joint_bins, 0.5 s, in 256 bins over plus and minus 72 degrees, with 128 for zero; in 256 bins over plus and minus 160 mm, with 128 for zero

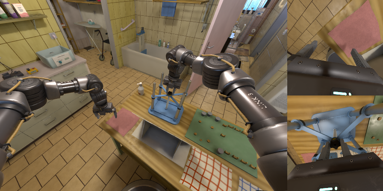R joints 92 8 -110 40 -79 16 152, 677 -219 206, 0 -1 -100, -48 -87 1, 32. L joints 84 26 -105 82 -71 -3 146, 563 228 107, 0 0 -100, 0 -100 0, 110. Torso joints 715. Base. Camera 132 -4 729, 71 -3 -71, -5 -100 0

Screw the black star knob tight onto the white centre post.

128 127 128 127 128 128 128 98 128 128 128 128 128 128 128 255 128 128 128 128
